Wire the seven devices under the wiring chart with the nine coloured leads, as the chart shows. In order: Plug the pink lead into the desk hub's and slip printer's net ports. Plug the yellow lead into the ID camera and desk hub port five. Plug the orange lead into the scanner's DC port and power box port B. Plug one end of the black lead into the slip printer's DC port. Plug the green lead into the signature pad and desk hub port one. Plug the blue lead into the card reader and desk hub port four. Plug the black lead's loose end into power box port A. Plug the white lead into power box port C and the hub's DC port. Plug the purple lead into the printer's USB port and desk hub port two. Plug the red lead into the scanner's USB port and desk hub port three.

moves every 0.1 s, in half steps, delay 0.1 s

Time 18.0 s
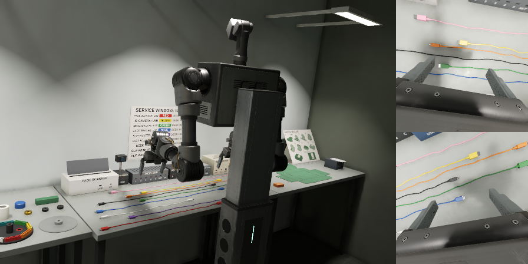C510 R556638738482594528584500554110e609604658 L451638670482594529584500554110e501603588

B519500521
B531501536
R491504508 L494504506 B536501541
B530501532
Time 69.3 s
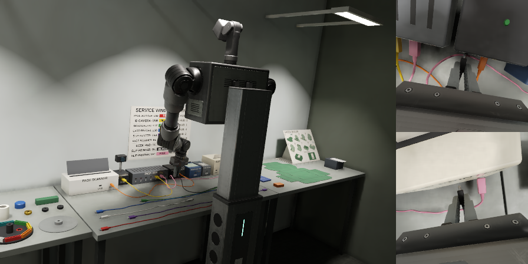C510 R562663799482595525579499562011e578603709 L481664749489599513578501562011e471589670

R492498509 L493500510
R489498512 L491500513
R487500515 L486500517
R485500519 L482498524
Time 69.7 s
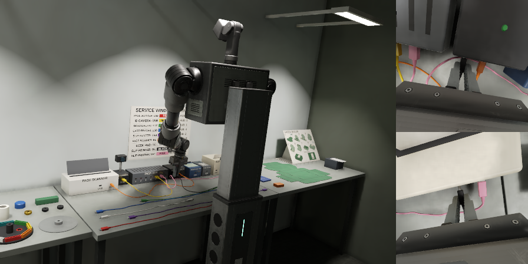C510 R561663801482595524579499562011e578603711 L481664750490599511579501562011e471587672

R484500520 L478500529
R485500522 L477500530
hold
R487500520
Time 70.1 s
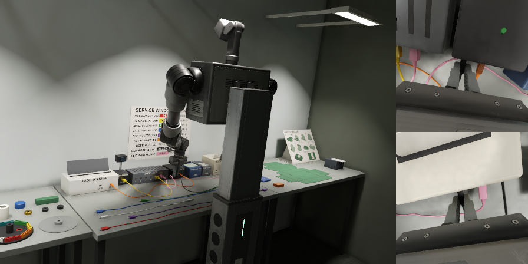C510 R561663801482596523579499561011e578602713 L480664750491599509579501562012e472585675

R487500515 L481502521
R491500513 L483502522
hold
L482502524
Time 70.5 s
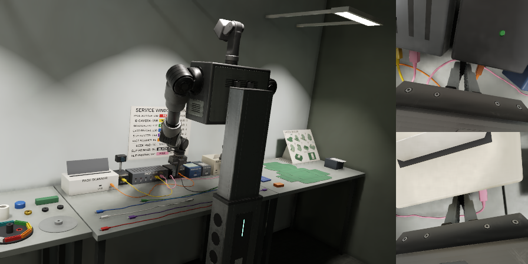C510 R560663802482596524579499562011e578602714 L480664751491599510579501561011e472585675

L478502526
hold
hold
hold
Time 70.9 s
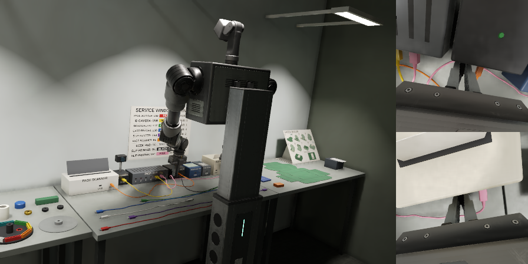C510 R560663802482596524579499562011e578602714 L479664752491599509579501561012e472585676

hold
R496500507 L492502509
R501500498 L500502500
R502500497 L502502497
hold
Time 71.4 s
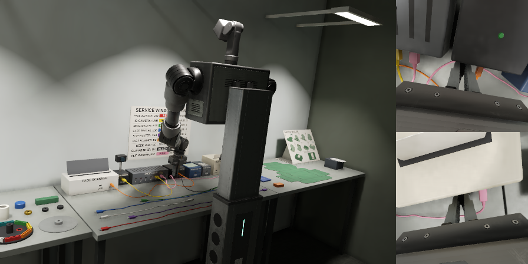C510 R560663802482595524579499562011e578602713 L479664752490599511578501562011e471586674

hold
hold
R502500497
R501500498498500499510 L500500500500500500510
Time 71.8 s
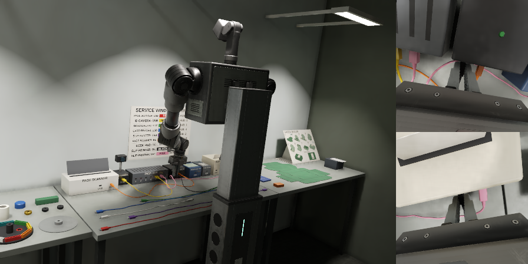C510 R560663802482595525579499562011e578602712 L480664751490599512578501562011e471587673

R501500498498500499508 L499500502500500500508
R500500500 L497500501
hold
hold
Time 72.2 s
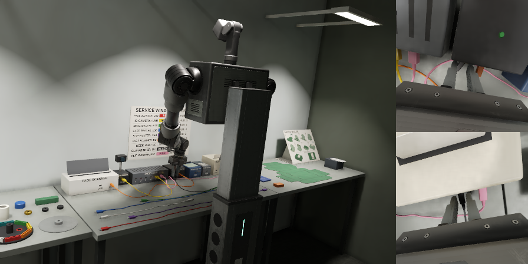C510 R560663802482595524579499562019e578602712 L479664752490599512579501562019e471587673

L500500500
hold
hold
hold
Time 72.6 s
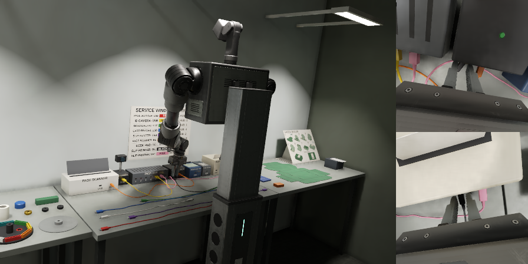C510 R560663802482595524579499562019e578602713 L479664751490599512579501562019e471587673

R506482492 L501482488
R513464485500502500500 L498466474500498500500
R521458476500512500500 L490460447500488500500
R528460473498524499510 L483462426500478500510
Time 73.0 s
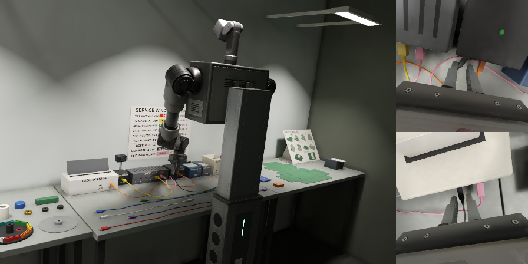C510 R562659800482595524579499561019e577603711 L479660748490599512578501563019e470589669

R531470472498532499500 L476470411500468500500
R532480474496538499500 L472478409500462500500
R531490475496540499500 L469488409500460500500
R530492477497540498500 L470492412499460502500
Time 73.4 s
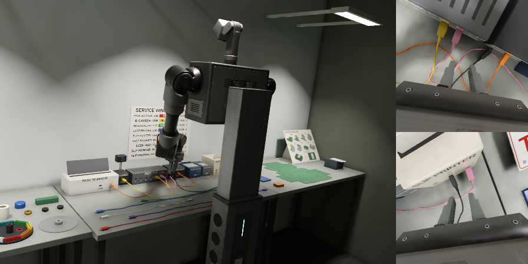C510 R568653795489596526591500541029e579604704 L474654731488599510562500579029e470598652

R530496477497538498500 L470496412499460502500
R528498476496538499500 L470496412499458502500
R527500477497538501500 L467500413500458500500
R527502477497540501500 L468500415500458500500
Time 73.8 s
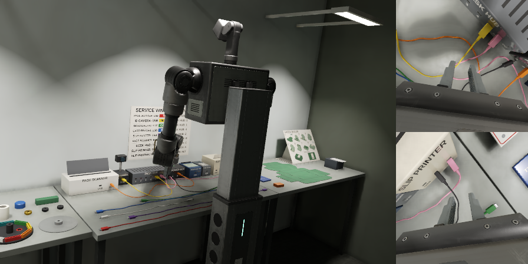C510 R574652790497597526599500514029e586605700 L468653714485599506537500593029e469603636

R528502480496540499500 L469502417499460502500e497508430
R528502480496540499500 L468504418499460502500e498504431
R528504480496538499500 L468506418499460502500e497502433
R526506479497538501500 L468506418500458500500e494500431
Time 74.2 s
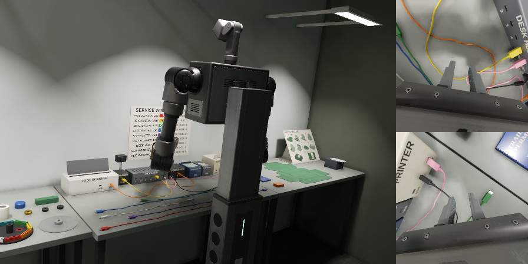C510 R580653786504597523599500486029e594605698 L462653697483599502510500600029e469605621

R526508479497540501500 L470506419500460500500
R526508479497540501500 L471508422500460500500
R527508482497538501500 L469510424497460501500
R524510482496538502500 L470510427497460501500
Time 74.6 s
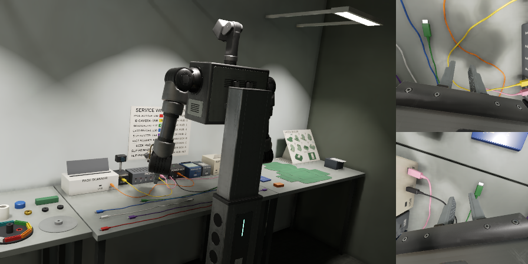C510 R585654782509598520592500460029e600605697 L456655681484599497481500598029e468604607

R524512482496540502500 L470510427499460502500
R521512483496538502500 L472512428499460502500
R521514483499538502500 L472516430500460500500
R520516485499538502500 L475518437500460500500
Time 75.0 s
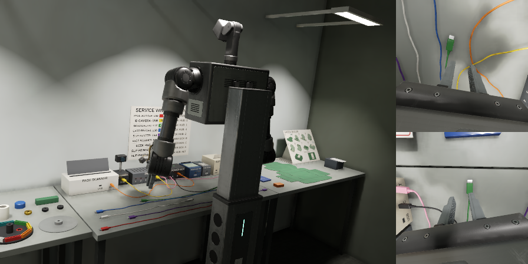C510 R590657778512598515577500437029e603604697 L450657666485599492454500589029e469603595

R518520488497532501500 L480518451499468502500
R513520492497524501500 L486518464499476502500
R506514494499512502500 L492514480
L497506493500496500500
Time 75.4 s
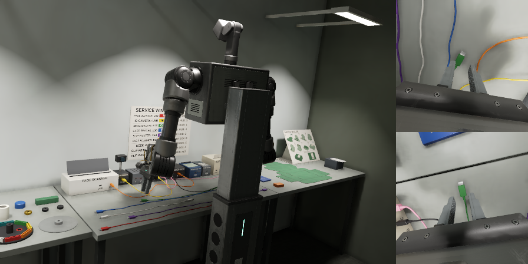C510 R593660776514598511563499422029e603604697 L446661657487598489437500577029e472601588

hold
R500500500500500500500
R502500501
hold
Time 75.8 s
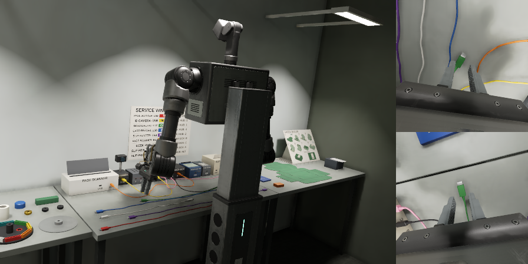C510 R593661776513599511562500422029e602604696 L446661657487599489436500577029e472601588

R500500500501500498497 L500500500500502500497
R500500500503500495500 L500500500499508502500
R502502501506500492500 L501500498498514503500
R502504501507500490500 L501502498497518505500
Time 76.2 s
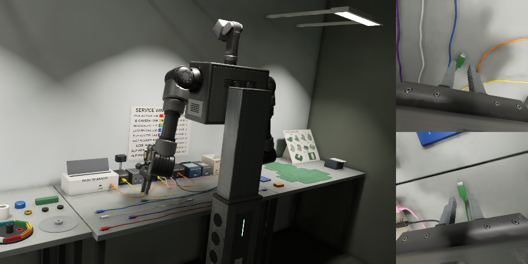C510 R593661776516598512562500422026e604604696 L446661657486598489439500579026e471601587

R502508501508500491500 L503504499498520503500
R502512501508500491500 L503506499498520503500
R502518501507498493500 L503510499498520503500
R503526502504498493500 L504514498498522506500
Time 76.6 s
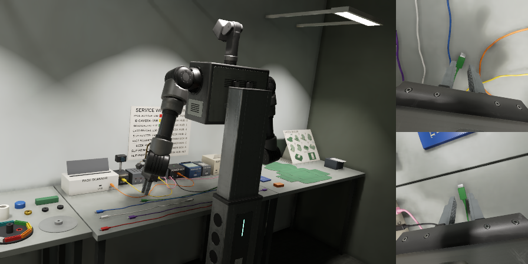C510 R593663776522596517562500422026e610603698 L446662656481598489450500587026e466599586

R502532501502500497500 L506522499499518504500
R502530501 L504532498499510502500
R500524500 L503534499
R500516500 L503526499
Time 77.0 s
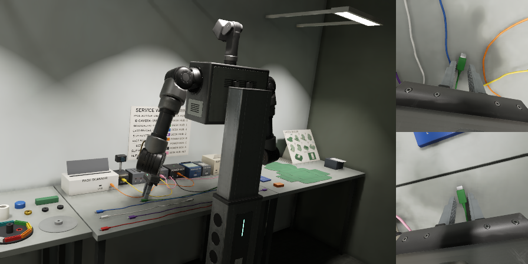C510 R594669777524595519562500422026e608603697 L447667656478597490460500591026e459598585

R500510500 L502516501
hold
hold
hold
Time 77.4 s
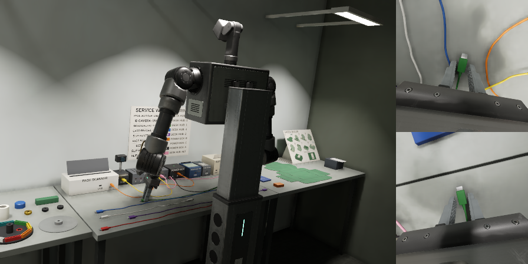C510 R594670777524595519562500422026e606604697 L447670656478597490460500591026e459598586

R500500500501500498474 L500500500500500500474
hold
R501500498500500500500
hold
hold
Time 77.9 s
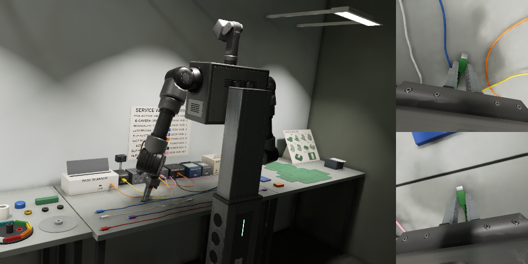C510 R594670777525595519562500422016e607604697 L447670656478597490460500591016e459598586

hold
hold
hold
R494482498 L502482501
R485462494499498502500 L503464507501502498500
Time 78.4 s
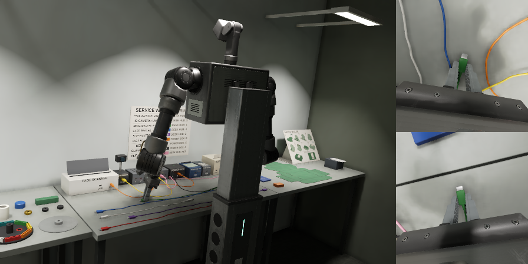C510 R594670776524595519562500422016e607604697 L447670656478597490460500591016e459598586

R470448492498488503500 L502450518502508497500
R456448487495478504500 L501448527502518494500
R448454487494468506500 L496452534502526494500
R446464487494464506500 L494462537502530494500
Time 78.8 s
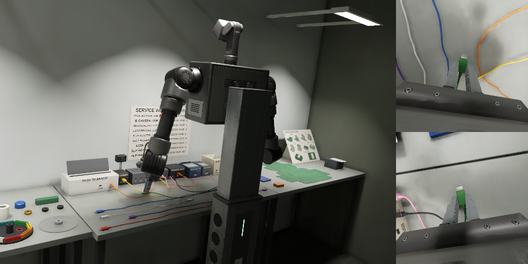C510 R587660775521596520570500429016e612602699 L448660660480598493467500595016e463599586

R441472487494462506500 L491470538501532496500
R441476487495460504500 L490476537501534496500
R445480489496460502500 L490480537501534496500e539512539
R445484489496460502500 L490482537501534496500e539512543
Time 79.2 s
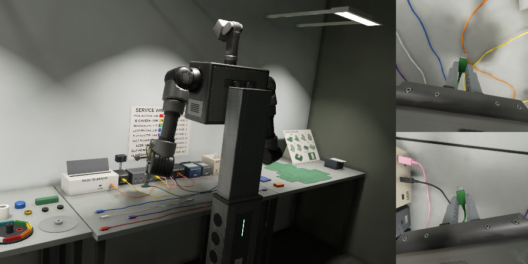C510 R576655772512597521587500450016e611603697 L446654668483599498490500599016e470602592

R445488489496462502500 L490486537499532497500e527510542
R442490490496462502500 L487490537499534497500e515510542
R441490491497460501500 L486490539499534497500
R441492491499460502500 L487492537501534498500
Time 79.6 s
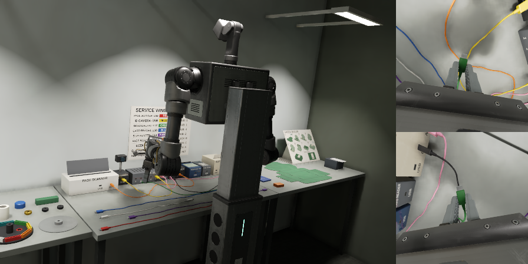C510 R564652770505598521597500476016e607603697 L444652675486599502514500599016e477604600

R442494490500460500500 L488494540500534500500
R443496488500460500500 L486496539500534500500
R442498490500462500500 L488498540502534501500
R441500491502462501500 L486500539501532503500
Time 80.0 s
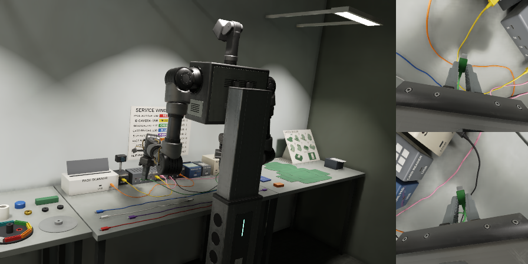C510 R553651768500598521600499504016e602604697 L441650683487599505537500593016e478605609

R441502491503460502500 L485502540501532503500
R441504491503460502500 L485504540502534504500
R440506493503462502500 L486506542503534502500
R440508493506462502500 L484510542504534505500
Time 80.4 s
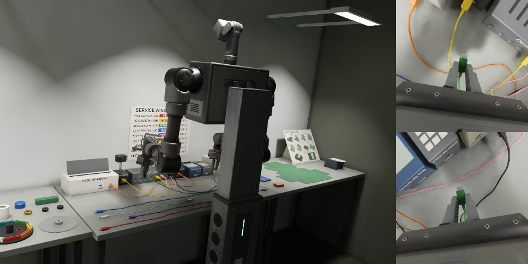C510 R540652766493597522595500531016e596605696 L438651691486599509558500582016e476606615

R440514493506462502500 L483514544504532505500
R437520494505462503500 L480520544506532506500
R435528497507468504500 L480528544507526504500
R437534501508476506500 L480536544507518504500
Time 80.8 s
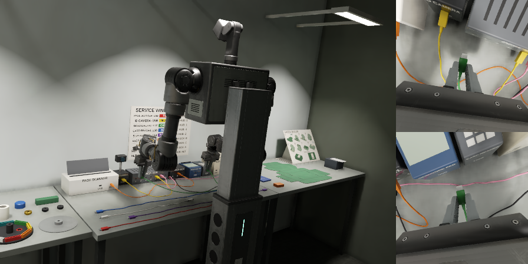C510 R528655765486596523584500555016e590606696 L434655700486598515574501567016e471605621

R452538504507486504500 L481538535505510503500
R469536506 L487534523
R488524504 L493520510
R497508501
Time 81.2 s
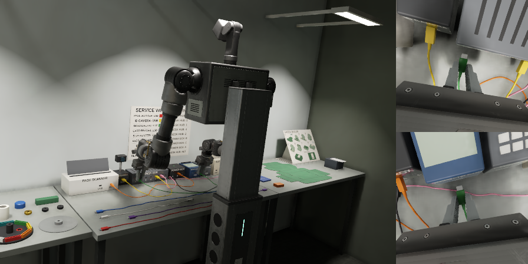C510 R519662766481595525579499562016e585605698 L431662707485597518579500562016e463604623

hold
hold
hold
R494500508 L497500508
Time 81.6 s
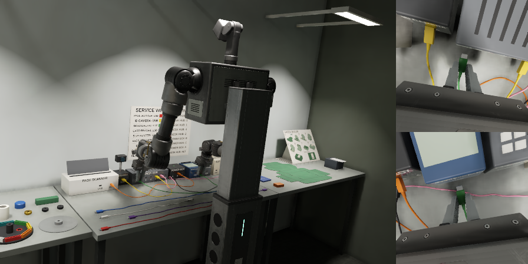C510 R519663766481595525579499562016e585605698 L431662707485597519578500562016e462604623

R489500512 L493500514
R488500514 L491500513
R491500510 L492500509
R493500510 L492500509
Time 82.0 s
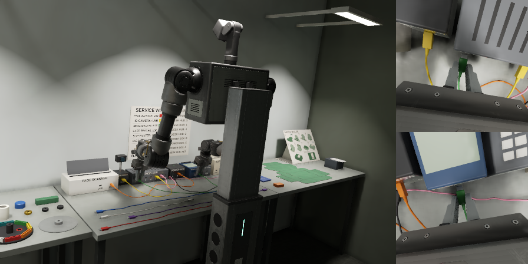C510 R517663768481595525579499562016e583605700 L430662709485597519578500562016e461603626

R493500510 L492500512
R491500513 L491500513
R486500517 L488500518
R484500520 L484500520
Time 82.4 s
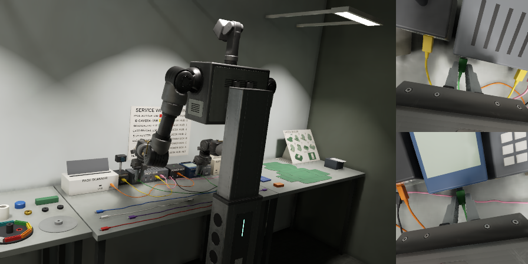C510 R516663769482595524579499562016e581605701 L429662710485597518578500562016e461603628

R483500522 L484500520
L484500520
hold
hold
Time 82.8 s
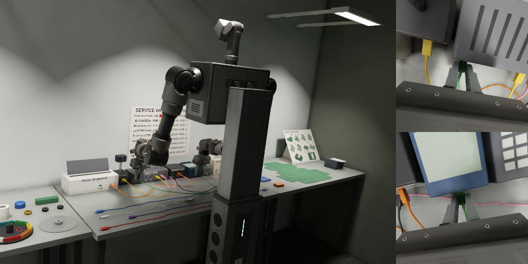C510 R515663770482596524579499562016e579604703 L428662711486598517579501562016e460603630

R496500507 L496500507
R500500500 L501500498
R501500498 L502500497
R501500498
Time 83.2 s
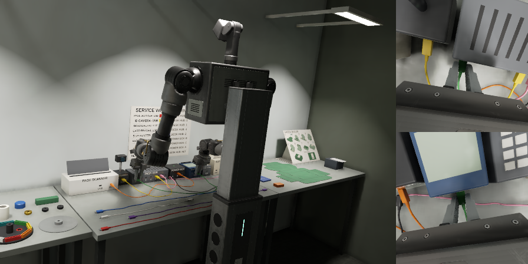C510 R515663770482595524579499562016e580605702 L428662711485597518578500562016e460603629

hold
hold
hold
hold
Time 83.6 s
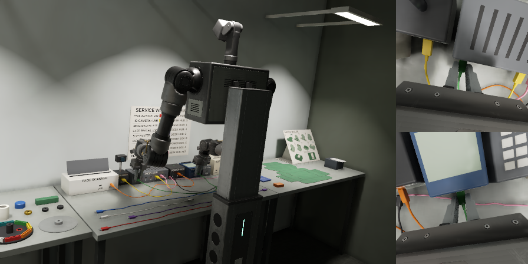C510 R515663770481595525579499562016e580605702 L428662711485597519578500562016e460603628

R502500497 L503500495
hold
hold
R501500498498500499510 L502500497500500500510
R501500498498500499508 L502500497500500500508
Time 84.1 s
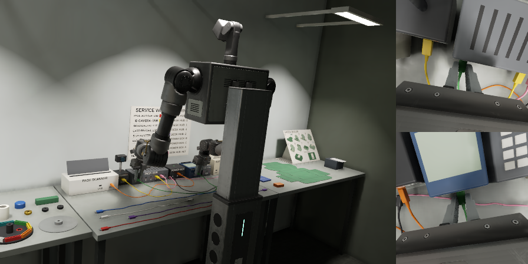C510 R515663770481595525579499562016e581605702 L428662711485597519578500562016e460603628

hold
hold
R499500502
L499500502
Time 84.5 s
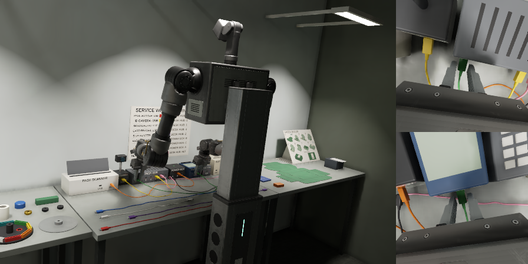C510 R515663770482595524579499562024e580605702 L428662711485597519578500562024e460603627

hold
hold
hold
hold
hold
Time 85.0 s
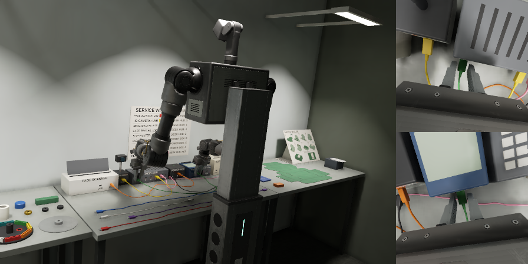C510 R515663770482595524579500562024e580605702 L428662711485597519578500562024e460603628

R499500502 L501500503
hold
L499500502
hold
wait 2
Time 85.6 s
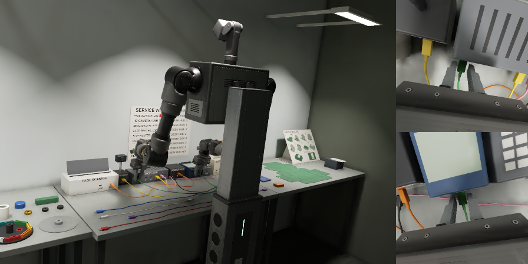C510 R515663770482595524579499562024e580605702 L428662711485597519578500562024e460603628

R507482493 L501482488
R514466483500502500500 L501466474
R526458469500512500500 L497460447500490500500
R533462462498524499505 L491464424498478499505
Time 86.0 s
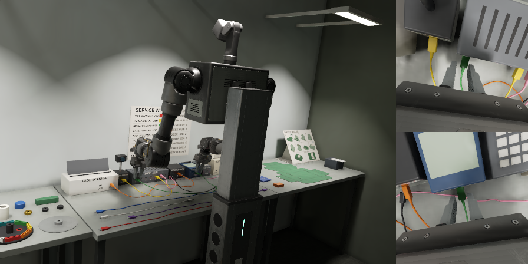C510 R517658768482595525580499561024e582605701 L428658708485597519578500562024e462604626

R536470457498532499500 L485472408498468499500
R535480459497536498500 L481480407498462499500
R534490460496540499500 L478488408498460499500
R533494462496540499500 L478492408498460499500
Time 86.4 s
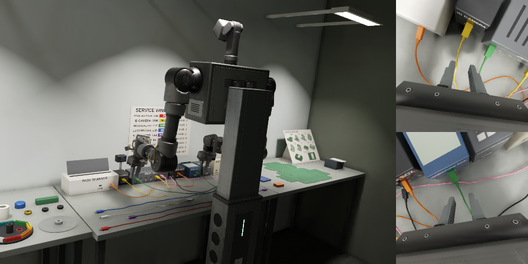C510 R524653760488596527591499541029e593605702 L425653690482597515562499578029e471605617

R533496462496540499500 L478496408498460499500
R533496462496540499500 L477498409498458499500
R532500464496540499500 L477500409498458499500
R531502465496540499500 L477500412498460499500
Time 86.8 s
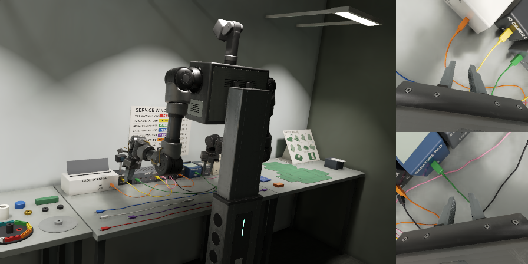C510 R531652752496596526599500514029e603603709 L420652672480597509537499593029e478605607

R531504465496540499500 L476502414498460499500
R531504465496538499500 L478504415498460499500
R530504467496538499500 L478506415498460499500
R531506465496540499500 L477506417498460499500
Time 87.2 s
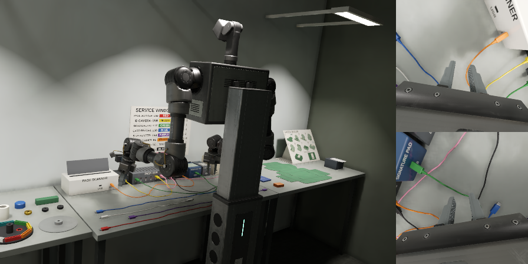C510 R537653745503597524599500486029e608600716 L416652654479598503510500599029e483604601

R528506466497540501500 L477508417499460497500
R528508466497538501500 L477508419499460497500
R528510469496538502500 L477510419500460500500
R528512469496540502500 L478510422500460500500
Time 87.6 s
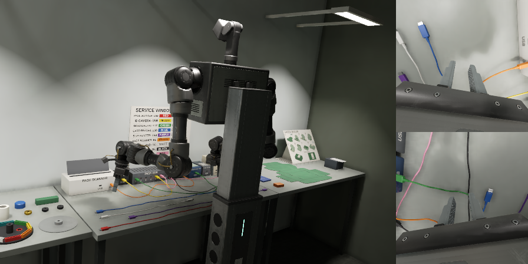C510 R543654738509598520592500460029e611598719 L411654638481598497482500598029e488604601

R527512467496540502500 L479512421498460499500
R526512469496540502500 L478514425499460497500
R523514472496538502500 L479516428500460500500
R522516474497538501500 L480516436500460500500
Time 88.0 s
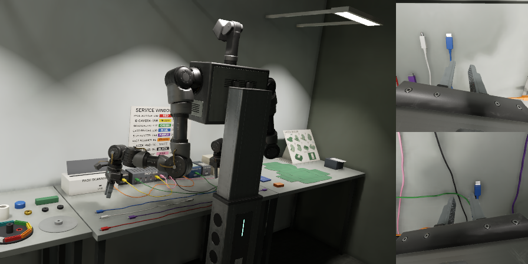C510 R548657732512598515577500436029e614598716 L406657622484598492455500589029e489604602

R519520479499532502500 L485518447498468499500
R514520483499524502500 L488518461500476500500
R508514491 L495514479500488500500
R504504498500504500500 L498506492500494500500
